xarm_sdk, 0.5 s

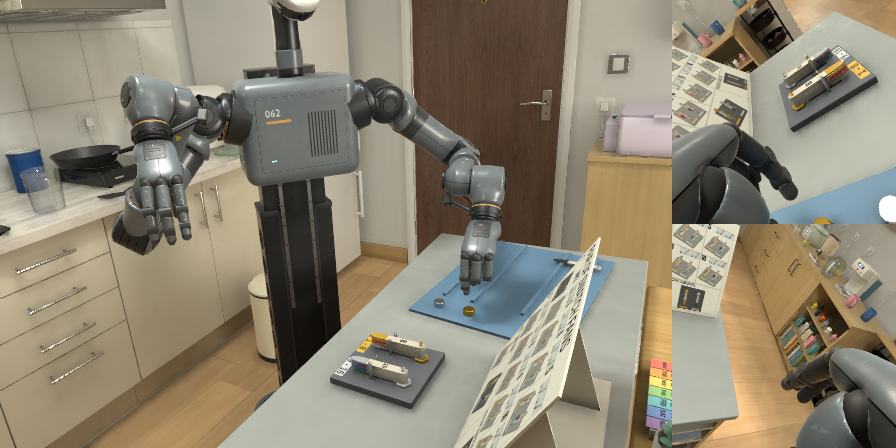R 480 -301 325, 0 1 -100, 100 0 0, 96, tips 17 -13 122, 29 106 123, 6 107 125, -18 107 121. L 461 260 81, 1 -1 -100, -79 61 -1, 14, tips 16 -25 124, 25 -67 125, 6 -44 75, -13 -40 67. Base. Camera 1334 -260 596, -91 24 -34, 28 96 -7
right.set_servo_cartesian([479.6, -301.2, 324.6, -179.9, -0.3, 90.0])
right.set_gripper_position(850)
right.move_thumb(16.9, -12.7, 121.9)
right.move_index(29.1, 106.0, 123.5)
right.move_middle(5.6, 107.0, 124.6)
right.move_ring(-18.0, 106.8, 121.1)
left.set_servo_cartesian([461.0, 259.8, 80.9, -179.3, -0.4, -127.5])
left.set_gripper_position(124)
left.move_thumb(16.4, -25.0, 123.6)
left.move_index(25.3, -67.0, 125.0)
left.move_middle(5.6, -44.0, 74.8)
left.move_ring(-13.1, -40.3, 66.6)
base.move(0.0, 0.0, 0.0)

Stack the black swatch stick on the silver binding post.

right.set_servo_cartesian([479.9, -301.4, 324.4, -179.9, -0.3, 90.0])
right.move_thumb(16.8, -12.7, 121.9)
left.set_servo_cartesian([430.2, 381.2, 80.6, -179.5, 0.0, -129.3])
left.set_gripper_position(121)
left.move_thumb(16.4, -25.7, 123.6)
left.move_index(24.7, -66.5, 125.0)
left.move_middle(5.6, -44.1, 74.6)
left.move_ring(-13.1, -40.3, 66.7)
base.move(0.0, 0.2, 0.0)
